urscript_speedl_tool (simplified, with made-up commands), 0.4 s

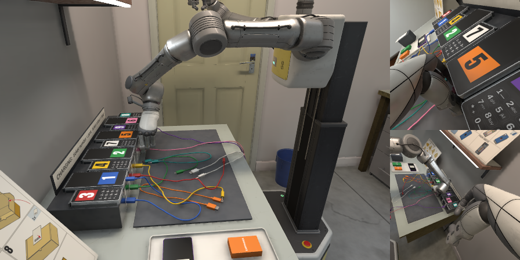R 22 -32 1287, 13 98 -12, -71 0 -70, 12, tips 16 31 122, 18 71 124, 7 47 80, -11 44 71. L -192 461 833, -8 100 1, -7 -1 100, 13, tips 16 -30 122, 18 -71 123, 7 -47 79, -11 -44 71. Base. Camera 487, 0 41 91, 100 0 0

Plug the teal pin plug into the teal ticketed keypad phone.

right: speedl(in_tool([0.000, 0.000, 0.000, 0.00, 0.00, 0.00]), a=5)
right: rq_move(226)
right: set_thumb([0.000, 0.000, 0.000])
right: set_index([0.000, 0.000, 0.000])
right: set_middle([0.000, 0.000, 0.000])
right: set_ring([0.000, 0.000, 0.000])
left: speedl(in_tool([-0.059, -0.011, -0.149, 0.01, -0.04, -0.09]), a=5)
left: rq_move(223)
left: set_thumb([0.000, 0.000, 0.000])
left: set_index([0.000, 0.000, 0.000])
left: set_middle([0.000, 0.000, 0.000])
left: set_ring([0.000, 0.000, 0.000])
set_base([0.000, 0.000, 0.000])
